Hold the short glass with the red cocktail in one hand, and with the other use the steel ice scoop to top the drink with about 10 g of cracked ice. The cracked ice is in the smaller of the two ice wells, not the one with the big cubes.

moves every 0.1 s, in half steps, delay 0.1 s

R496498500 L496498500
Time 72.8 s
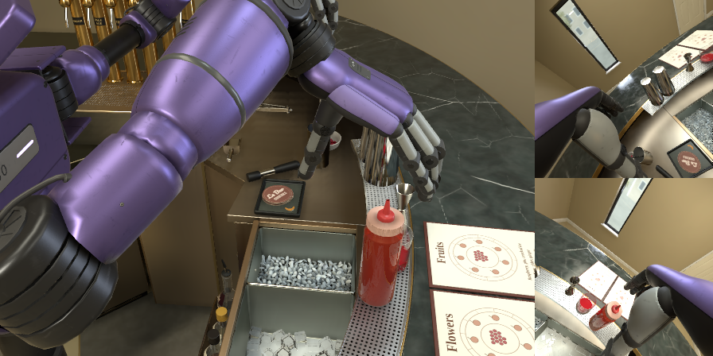C537 R539633429500600500599500485168t526482716i537682718m507683719r478684713l451681680e436592337 L516633606500600500401500515168t526519716i537317718m507317719r478316713l451319680e399637656

hold
Li502500500m501500500r500518502l500504502
R496498500 Li503500500m502500500r501572489l503539511
Li504500500m503500500r503602448l510593492
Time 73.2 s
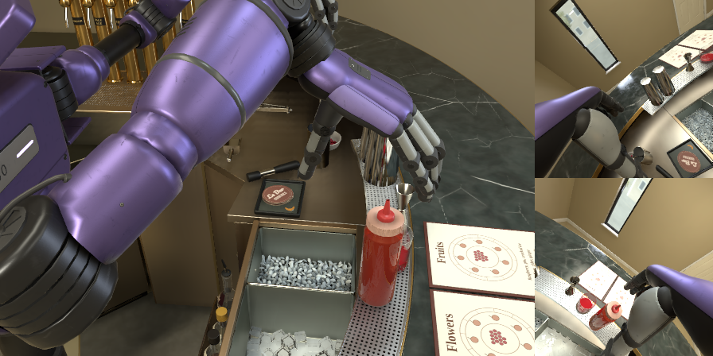C537 R539633430500600500599500485168t526482716i537682718m507683719r478684713l451681680e436592337 L516633606500600500401500515168t526519716i539318718m508317719r478349714l452333686e400637656

Lm503500500r504582408l513603443
Lr504535428l508561421
Ll502514442
Ll500499479
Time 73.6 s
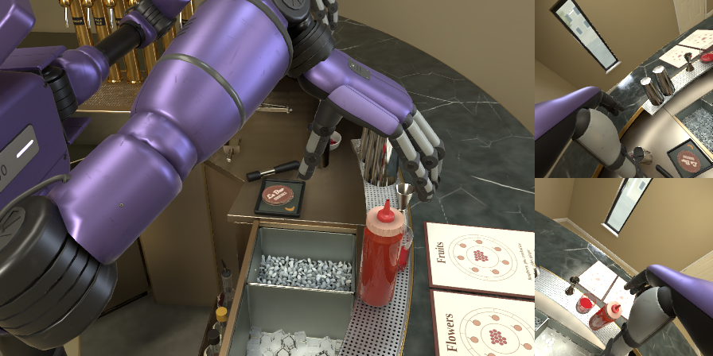C537 R539633429500600500599500485168t526482716i537682718m507683719r478684713l451681680e436592337 L516633606500600501401500515168t526519716i541318718m511317719r483431624l463435619e400636656

Lr500500496l501500496
Ll501500497
Ri501500500m501500500r500482502l500496502 Lr500500496
Ri503500500m502500500r501428488l503461511 Lr500500497
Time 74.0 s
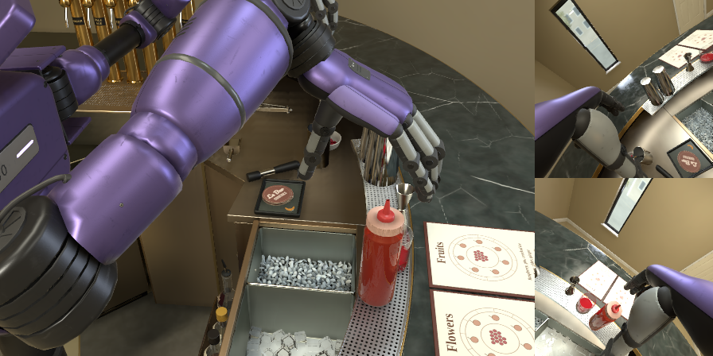C537 R539633429500600500599500485168t526482716i537682718m507683719r478679714l451679681e436592337 L516633606500600500401500515168t526519716i541318718m511317719r483431619l463433607e400637656

Ri504500500m503500500r503399448l510407492 Lr500499497l500499498
Rm503500500r504418408l513397443
Rr504465428l508439421 Ll500499499
Rr501494468l502486442
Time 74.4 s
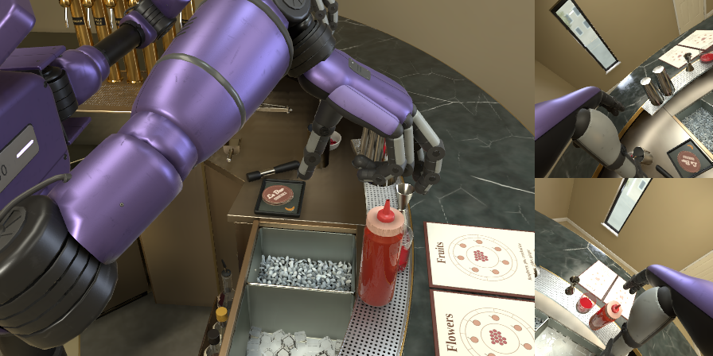C537 R539633429500600500599500485168t526481716i541682718m511683719r482569627l463565630e436592337 L516633606500600500401500515168t526519716i541318718m511317719r483430616l463432605e399637656

Rl500501480
Rt500501500i500498501m500499500r500501493l501502491 Lt500499500i500502501m500501500
R495500502498498499500t500509502i500488501m500491500 L496502500t500491502i500512501m500509500
R488500506496498500500t500514502i500486501m500488500 L492508503t500486502i500514501m500512500
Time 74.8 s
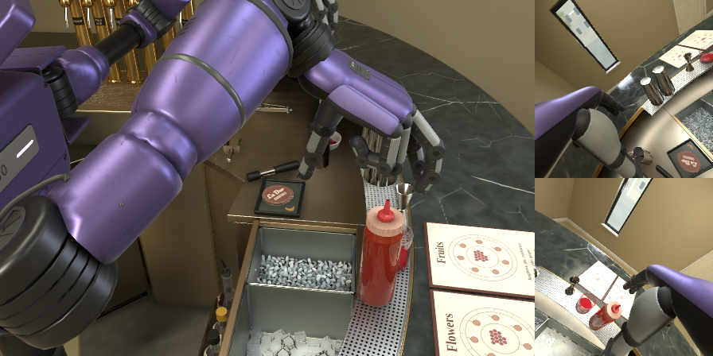C537 R539633429500600499599500486168t526483717i541677720m511680719r483570617l463568605e436592337 L516633605500600500401500515168t526517717i541323720m511320719r483430616l463432605e399637656

R480502515492496498500t500513501i501489500m500488500 L488516507t500487501i500511500m500512500
R472504522487494498500i501490500m500488500 L483526512500498500500t500492500i500510499m500512500
R461506530482492500500i500489500m500488500 L477538516502498501500i500511500m500512500
R451510539476490500500i500490500m500488500 L472550518i500511500m500512500
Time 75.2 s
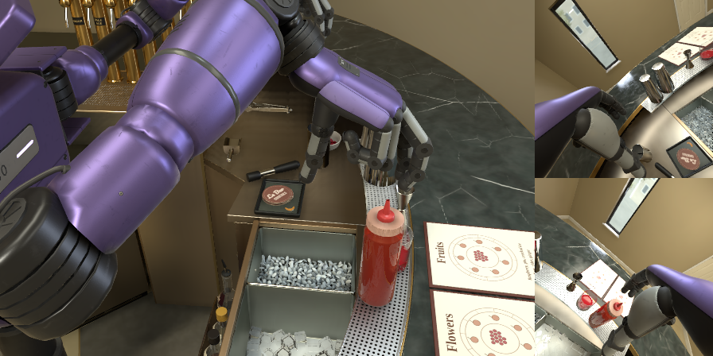C537 R534634432501600491599498490136t526499719i542660720m511663719r483570616l463568604e435590340 L513639607499600502401499514136t527501720i541340719m511337719r483430616l463432605e394638659

R441514545471486500500t500504498i500490500m500488500 L468558520501498503500t500496498i500512500m500512500
R434516550467484500500t500510500i500489500m500488500 L466564524t500490500i500511500m500512500
R434516550466484502500t500512500i500490500m500488500 L465566523499498502500t500488500i500512500m500512500
R436516547468484502500t500512500i500489500m500488500 L465568523501496503500t500489500i500512500m500512500
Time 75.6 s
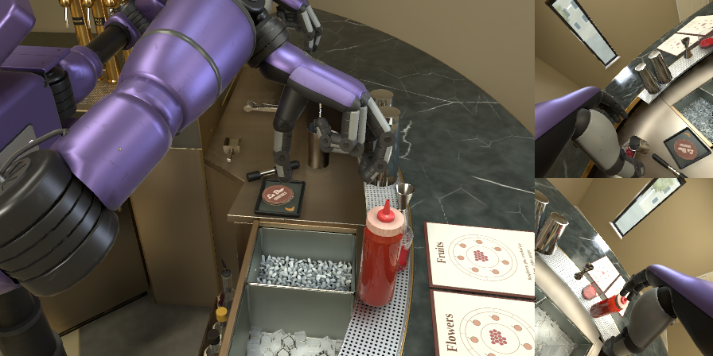C537 R523637440504596472600496500117t526505718i541648720m511649719r483570616l463568604e435586348 L507651611498600503401497513116t527495718i541353719m511351719r483430616l463432605e383640662

R436516547469484501500t500511500i500496500m500495500 L465566523t500489500i500512500m500512500
R436520547467484500500t500511500i500495500m500496500 L465566523501498503500t500489500i500512500m500512500
R441524545467484500500t500511500 L465566523501498503500t500489500i500512500m500512500
R452526546469482501500t500502500i500496500m500496500r500500498 L464566525499496502500t500489500i500512500m500512500
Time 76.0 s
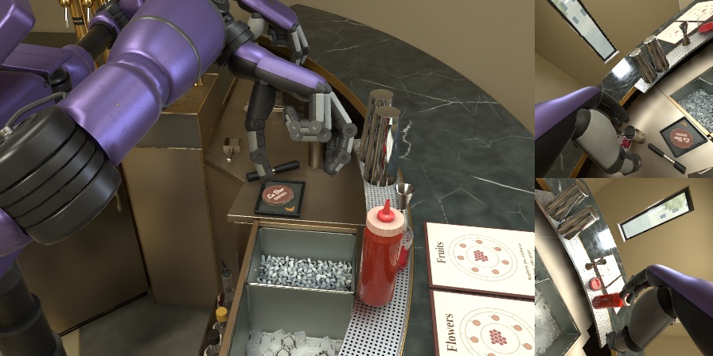C537 R509642449511585448599496514091t526521718i541639720m511639719r483570616l463568604e433579365 L499668617495600505401495511082t527479718i541372720m511369719r483430616l463432605e365640665

R471532537472480498500t500510499i500493499m500493499r500500495l500501496 L465568523499496502500t500489500i500512500m500512500e471506504
R490538531478476496500t500502500i500499500m500499500r500500499l500500501 L466566521501498503500t500489500i500511500m500512500e477504502
R508544521481474493500t500502500i500503500m500503500r500500501l500500502 L467562522502498501500t500489500i500506500m500505500e482498500
R524546514484474492500e526544497 L467562522501498503500t500488500i500503500m500505500
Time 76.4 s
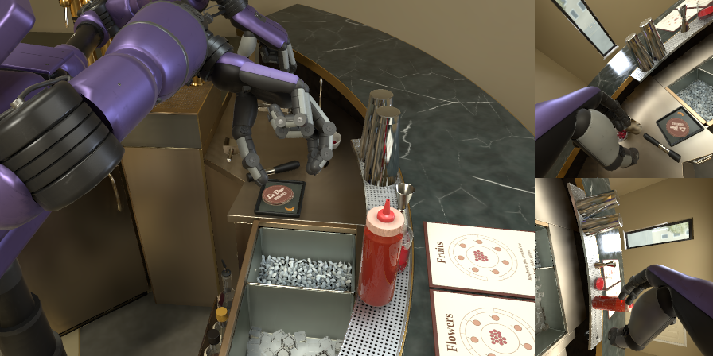C537 R508649455524572435595497531084t526526718i541636720m511637719r483570615l463568604e432579374 L492682621494600506401493508054t527465718i541386720m511384719r483430616l463432605e352639666

R535550510486472491500e543574479 L466562519501498503500t500488500
R544556510486470491500e555600464 L466566521502496501500t500494500m500501500
R548560507485468489500e556612458 L466566521502496501500t500494499i500504499m500504499r500499497l501499498
R549558504486468487500e546602455 L465566523503498504500t500496500i500501500m500501500r500500499l501500500
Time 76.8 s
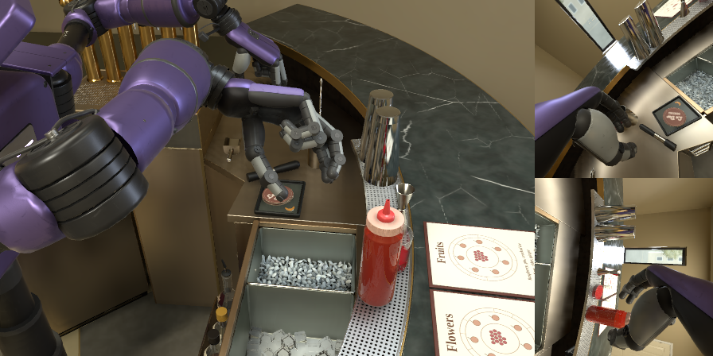C537 R517658457540563433587496548087t526526718i541639720m511639719r483570615l462569604e438589372 L486695625492599507401492507042t527454718i541387720m511386719r483430616l463432605e343638665

R546556506486468487500e538596454 L465566523503498504500t500493498i500503499m500503499r500500499l500500499
R544554505485470489500e532592451 L465566523502496501500t501485497i499506499m500506498r500499495l500499496
R545556504487470490500e527586453 L465566523502496501500t499499500i500498500m500499500r500500501l500500501
R547554503485468489500e512542457 L465566523t499504502
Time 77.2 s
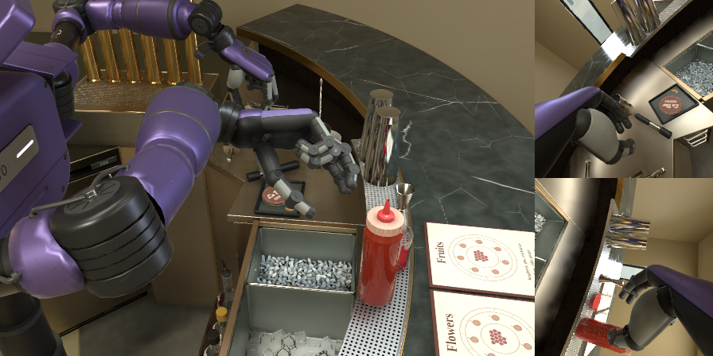C537 R530670459562549438572496569087t526526718i541639720m511639719r483570615l462569605e446609363 L478712631490599509401490504025t527442716i540392718m511391718r483429612l463431601e333635664

R547554503485468489500e502512463 L466564521501498503500i501495501l500500503
R543550503487470490500 L466560524l501500500
R534540503493474492500e503516466 L474552518502498501500t500501500
R527532499495480496500e499500479 L478540514
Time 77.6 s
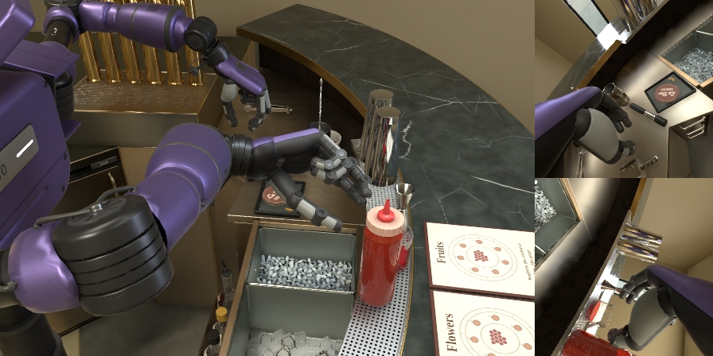C537 R539679461575537446559499581087t526526718i541639720m511639719r483570615l462569605e446609361 L473724635488599510401488503036t526449718i541387719m511387719r483430616l463432604e328634663

R521520499497484496500e497494483 L482526509502498501500
R512512499498488499500 L487518509
R505506498 L491510505
hold
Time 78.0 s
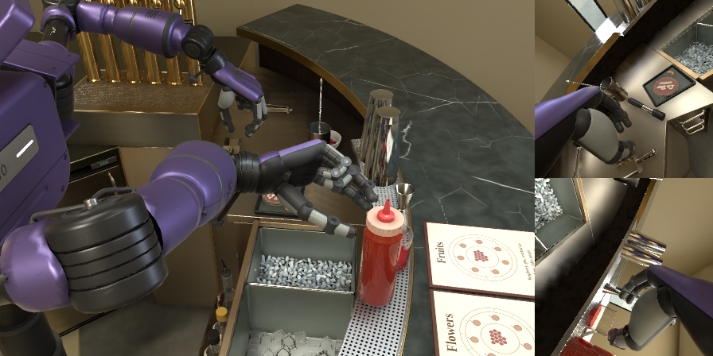C537 R544684461581533452550501586087t526526718i541639720m511639719r483570615l462569605e445607358 L470730637488599510401487502036t526449718i541387719m511387719r483430616l463432604e325633662

hold
hold
hold
hold
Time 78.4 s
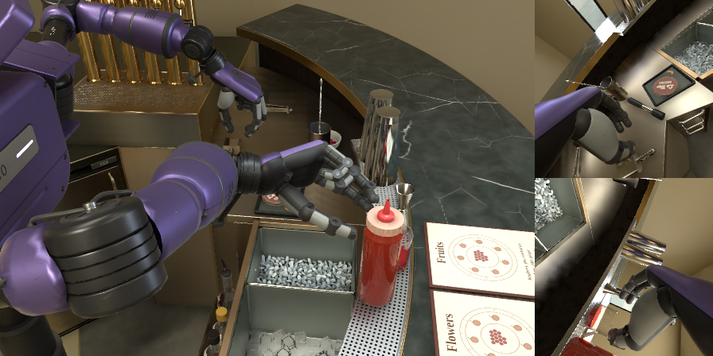C537 R544684461581534453550500587087t526526718i541639720m511639719r483570615l462569605e445607358 L470730637488599510401488502036t526449718i541387719m511387719r483430616l463432604e325633662

R497498501
R496496500
hold
hold
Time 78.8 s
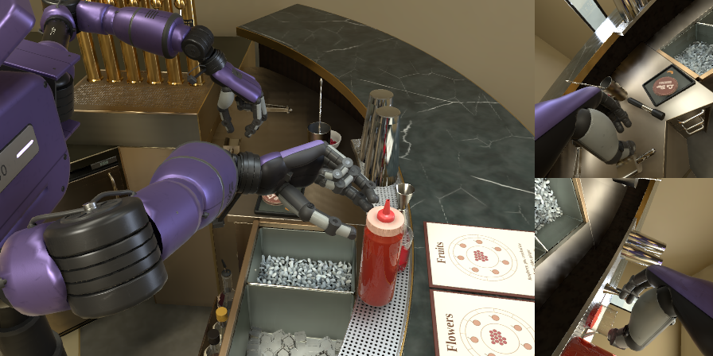C537 R544684461581534453550500587087t526526718i541639720m511639719r483570615l462569605e445607357 L470730637488599510401487502036t526449718i541387719m511387719r483430616l463432604e325633662

R497498501 L497498501
hold
L495500502t500497500i500503500m500503501
R499504497500498500500 L491508505499500497500t501493498i500503499m500502499r500500498l500500499
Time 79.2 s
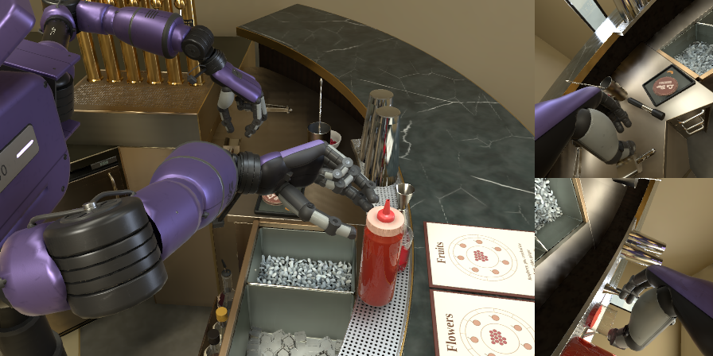C537 R544684461581534453550500587087t526526718i541639720m511639719r483570615l462569605e445607357 L470730637488599510401487502035t526449718i541387719m511388719r483430616l463432604e325633662

R503514495 L486518511497500496500t500497500i500503500m500502500r499500500l500500501
R510524489502496501500 L478534518494502495500t500493498i499504499m500503499r500499498l500500499
R515528487502496501500 L473548525492502494500t500503501i500499501m500499501r500500501l500500501
R520530481502494501500 L466562530491502491500t500496499i500502499m500503499r500499498l501500498e492506498
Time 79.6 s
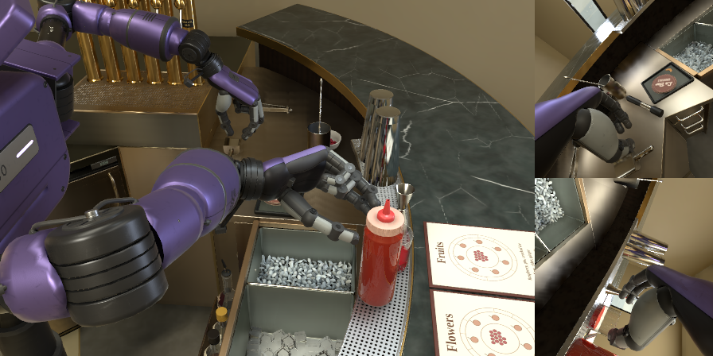C537 R546687460582535455549500587087t526526718i541639720m511639719r483570615l462569605e445608356 L467735639490599508401490504025t526442716i541392719m511391719r483430615l463432604e322632661

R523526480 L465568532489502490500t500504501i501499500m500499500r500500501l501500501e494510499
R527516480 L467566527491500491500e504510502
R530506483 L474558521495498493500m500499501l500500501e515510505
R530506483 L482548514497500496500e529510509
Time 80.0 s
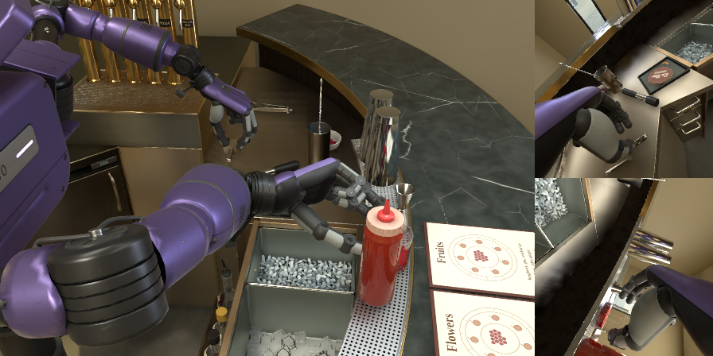C537 R553692456583535456547500588087t526526718i541639720m511639719r483570615l462569605e446613351 L461751644496600501400496505030t526446717i542391719m511390719r483430616l463432604e314632659

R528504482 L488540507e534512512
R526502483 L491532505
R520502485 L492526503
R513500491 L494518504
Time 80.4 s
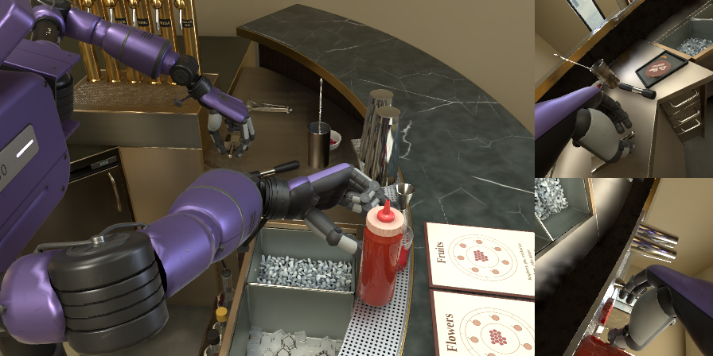C537 R559694453583535456547500588087t526526718i541639720m511639719r483570615l462569605e446614350 L459758645496600500400496506030t526446717i542390719m511390719r483430616l463432604e315633660

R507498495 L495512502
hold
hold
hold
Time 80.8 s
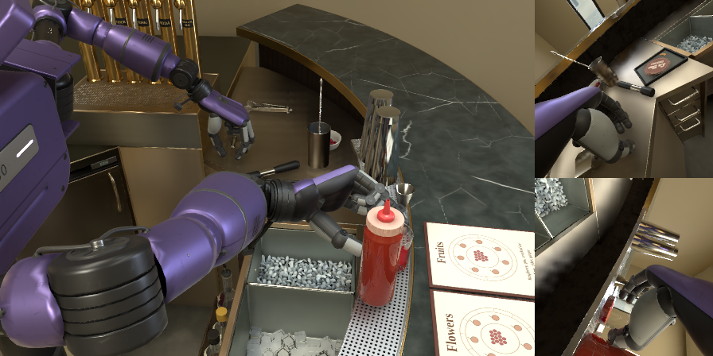C537 R560694452583535457547500589087t526526718i541639720m511639719r483570615l462569605e446614349 L459760645496600501400496506030t526446717i542390719m511390719r483430616l463432604e316633660

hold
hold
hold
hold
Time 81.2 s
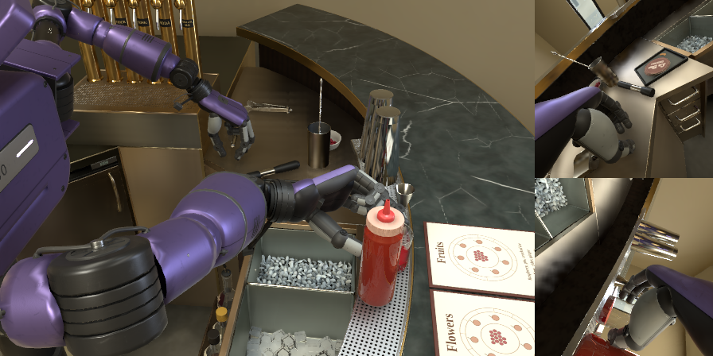C537 R560694452583535457546500589087t526525718i541639720m511639719r483570615l462569605e446614349 L459760645496600501400496506030t526446717i542390719m511390719r483430616l463432604e316633660

L497496507503500499500
L498494519505500498500
L498492532511502496500
L500490542512504497500
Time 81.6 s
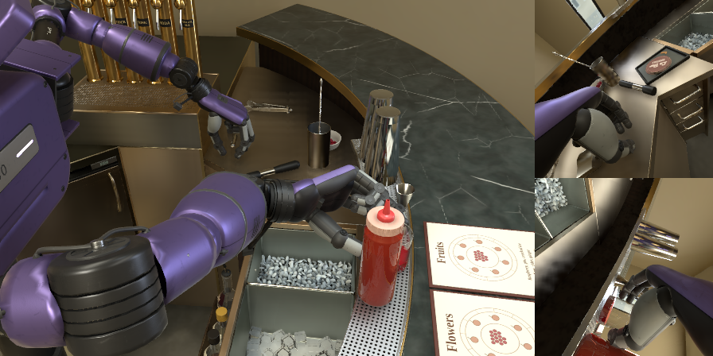C537 R560694452583535457546500589087t526525718i541639720m511639719r483570615l462569605e446614349 L459759649498600505400497506030t526446717i542390719m511390719r483430616l463432604e315632659

L501492554512504497500e521508508
L500496560508504497500e527510508
L500500560
L503504555503500499500
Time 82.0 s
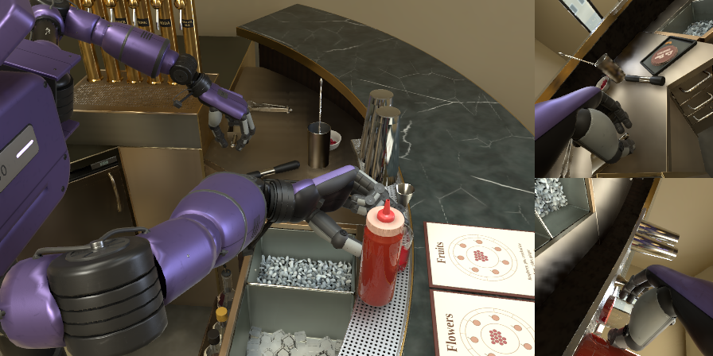C537 R560694452583535457546500589087t526525718i541639720m511639719r483570615l462569605e446614349 L460758660499599511400498509030t526446717i542390719m511390719r483430616l463432604e315632659

L503506546
L501508536
L498506528
L497504516
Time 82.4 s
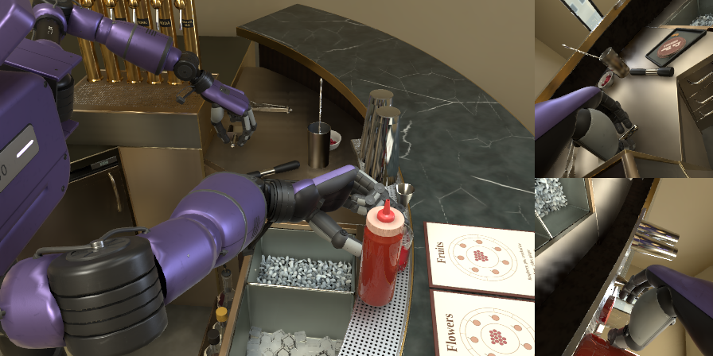C537 R560694452583535457546500589087t526525718i541639720m511639719r483570615l462569605e446614349 L460760669499599512400498509030t526446717i542390719m511390719r483430616l463432604e317632660

L497500507
hold
hold
Rt500505500i500495500m500495500 Lt500496500i500503500m500505500
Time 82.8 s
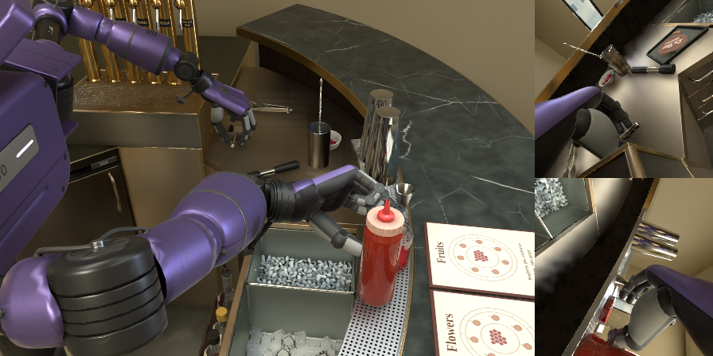C537 R560694452583535457546500589087t526525718i541639720m511639719r483570615l462569605e446614349 L460761670500599512400499508030t526446717i542390719m511390719r483430616l463432604e317632660

L498498504
Rt499500500i500495500m500495500 Lt500496500i500504500m500505500
Rt500498500i500495500m500495500 Lt500497500i500504500m500505500
Ri500499500m500495500 Lt500497500m500505500
